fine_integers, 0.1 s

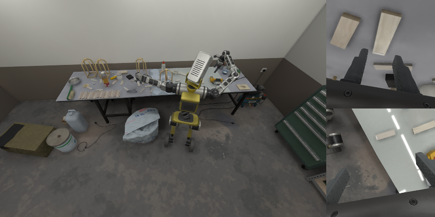R 519 -256 352, 1 26 -97, 100 0 1, 110. L 432 732 55, 43 25 -87, -50 87 0, 42. Base. Camera -974 83 1220, 64 12 -76, 21 -98 2
51918,-25620,35233,-20842,-20810,-2839,11000,43198,73179,5544,-6813,25398,1828,4164,0,0,0

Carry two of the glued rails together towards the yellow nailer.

51919,-25614,35233,-20841,-20811,-2837,11000,43148,73259,3344,-6925,25372,1857,4164,1,0,0
